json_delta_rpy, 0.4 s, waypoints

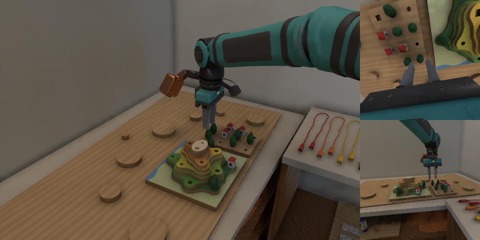R 808 -122 41, 0 0 -100, -45 90 0, 30. Camera 184 407 503, 73 -49 -49, -56 -83 -1

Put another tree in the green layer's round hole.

{"arm": {"position": {"x": -1.1, "y": 0.3, "z": -36.3}, "rotation": {"roll": 0.0, "pitch": 0.0, "yaw": -0.5}}}
